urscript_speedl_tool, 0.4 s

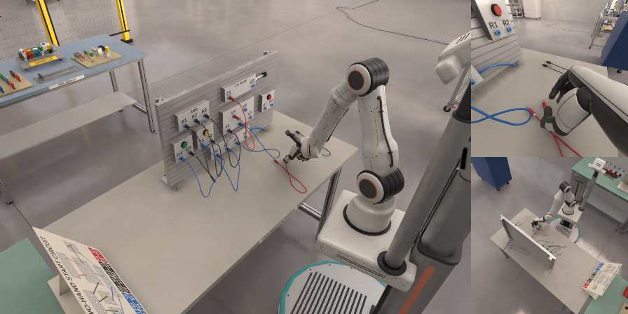R 268 1042 1304, -45 84 30, 57 1 82, 10, tips 24 44 155, 25 90 157, 9 62 105, -14 57 93, -30 55 84. Base. Camera 1093, 0 63 78, 100 -1 0

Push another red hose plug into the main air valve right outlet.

speedl(in_tool([0.001, -0.038, 0.024, -0.02, 0.00, -0.03]), a=5)
rq_move(236)
set_thumb([0.000, 0.000, 0.000])
set_index([0.000, 0.000, 0.000])
set_middle([0.000, 0.000, 0.000])
set_ring([0.000, 0.000, 0.000])
set_little([0.000, 0.000, 0.000])
set_base([0.000, 0.000, 0.000])
